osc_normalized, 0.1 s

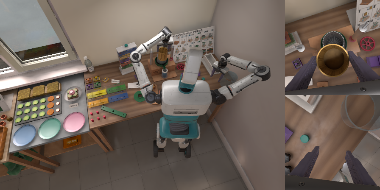R 383 -350 129, 0 0 -100, -75 -66 0, 70. L 553 135 329, 34 5 -94, 13 -99 0, 83. Base. Camera -613 224 1391, 54 6 -84, 3 -100 -5

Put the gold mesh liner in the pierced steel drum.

[0.000, 0.000, 0.000, 0.000, 0.000, 0.000, -0.09, 0.120, 0.006, -0.019, 0.000, 0.000, 0.000, -0.22, 0.000, 0.000, 0.000]
